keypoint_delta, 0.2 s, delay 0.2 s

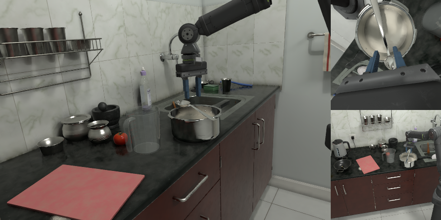R 89 206 901, 0 100 0, -91 0 -42, 40. Camera 528, -2 28 96, 100 8 0

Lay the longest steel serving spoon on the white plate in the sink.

R497544501500499500500499500
